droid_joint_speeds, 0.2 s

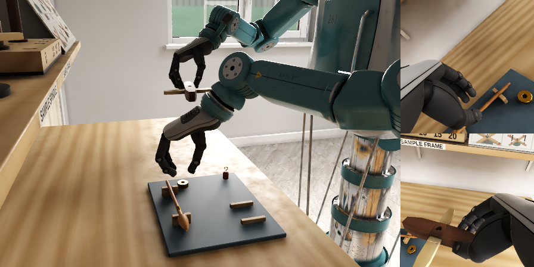R joints 23 52 -34 128 36 -62 76, 440 -168 216, 7 55 -83, 98 -18 -3, 19, tips 16 29 124, 24 63 126, 7 63 126. L joints 43 28 -64 99 18 -67 63, 493 83 96, 0 -13 -99, -100 7 -1, 22, tips 15 -28 124, 24 -65 125, 6 -65 126. Torso joints 399. Base. Camera 582 716 388, -18 -93 -33, -98 19 1

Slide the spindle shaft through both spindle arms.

[-0.20, 0.08, 0.30, 0.24, -0.29, -0.34, 0.66, 0.95, 0.000, 0.000, 0.000, 0.000, 0.000, 0.000, 0.000, 0.000, 0.000, 0.04, -0.36, -0.03, -0.35, -0.26, -0.28, 0.21, 0.78, 0.000, 0.000, 0.000, 0.000, 0.000, 0.000, 0.000, 0.000, 0.000, 0.000, 0.000, 0.000, 0.00]
